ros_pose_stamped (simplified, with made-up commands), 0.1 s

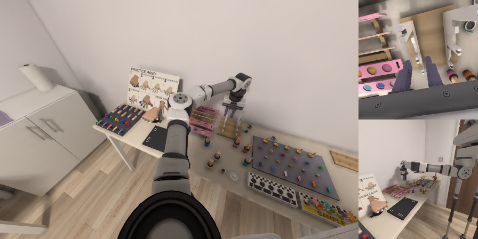R 733 -409 119, 0 0 -100, -56 -83 -1, 26. Base. Head -10 45. Camera 250 -14 622, 70 -12 -71, -17 -98 0
pose: {position: {x: 0.7334, y: -0.4091, z: 0.1190}, orientation: {x: -0.956, y: 0.292, z: 0.000, w: 0.003}}
gripper: {position: 0.0260}
base: {forward: 0.0000, left: 0.0000, turn_left: 0.000}
head: {pan: -0.175, tilt: 0.784}

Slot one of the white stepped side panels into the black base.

pose: {position: {x: 0.7371, y: -0.4107, z: 0.0960}, orientation: {x: -0.956, y: 0.292, z: -0.004, w: 0.003}}
gripper: {position: 0.0230}
